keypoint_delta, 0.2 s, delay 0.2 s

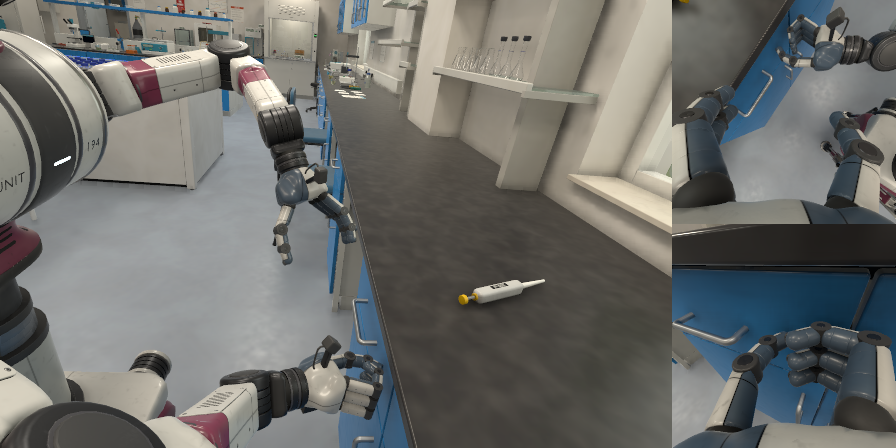R 115 506 461, 87 17 47, 48 0 -88, 0, tips 0 0 145, 23 11 108, 0 11 108, -23 11 108. L -4 340 593, 37 83 -41, -83 10 -54, 109, tips 0 65 145, 23 -62 147, 0 -62 147, -23 -101 131. Camera 1257, 4 44 90, 100 -9 0

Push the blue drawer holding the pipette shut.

R473496496501500498500500498t500500501i500500500m500500500r500500500 L501500500496501498503501503t500501500i500500500m500500500r500498498
